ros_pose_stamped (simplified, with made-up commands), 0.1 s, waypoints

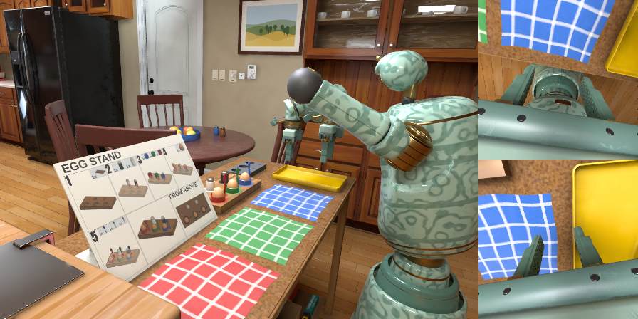R 534 -52 910, 1 -2 -100, 14 -99 2, 45. L 356 59 963, 0 0 -100, -2 -100 0, 66. Base. Camera 111 1163 1252, 46 -84 -28, -87 -49 4
right_pose: {position: {x: 0.5340, y: -0.0516, z: 0.9105}, orientation: {x: 0.997, y: 0.070, z: 0.003, w: 0.009}}
right_gripper: {position: 0.0447}
left_pose: {position: {x: 0.3561, y: 0.0595, z: 0.9630}, orientation: {x: -1.000, y: 0.012, z: 0.001, w: 0.001}}
left_gripper: {position: 0.0658}
base: {forward: 0.0000, left: 0.0000, turn_left: 0.000}

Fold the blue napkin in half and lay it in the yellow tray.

right_pose: {position: {x: 0.5514, y: 0.0141, z: 0.8971}, orientation: {x: 0.999, y: 0.050, z: 0.006, w: 0.005}}
left_pose: {position: {x: 0.3582, y: 0.0671, z: 0.9420}, orientation: {x: -1.000, y: 0.000, z: 0.000, w: 0.000}}
left_gripper: {position: 0.0558}
